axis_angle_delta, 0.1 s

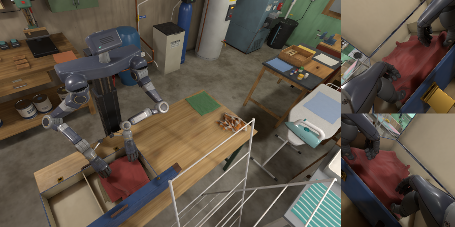R 420 -273 56, 13 4 -99, 95 29 14, 36, tips 15 22 125, 21 72 125, 4 72 126, -13 72 122, -27 74 109. L 422 -97 57, 13 -4 -99, -95 29 -14, 36, tips 15 -21 124, 21 -72 125, 4 -72 125, -13 -73 121, -28 -74 109. Base. Camera 1044 -350 1235, -49 47 -73, 62 78 9

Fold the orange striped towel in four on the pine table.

right position: 0.0 0.0 1.4; rotation: -0.45 0.89 0.01 1.1; gripper: 3.5; thumb: 0.0 0.0 0.0; index: 0.0 0.1 0.0; middle: 0.0 0.0 0.0; ring: 0.0 0.0 0.0; little: 0.0 0.0 0.0
left position: 0.1 0.0 1.4; rotation: 0.08 1.00 -0.03 0.7; gripper: 3.6; thumb: 0.0 0.0 0.0; index: 0.0 0.0 0.0; middle: 0.0 0.0 0.0; ring: 0.0 0.0 0.0; little: 0.1 -0.1 0.0
base: 0.0 0.0 0.0
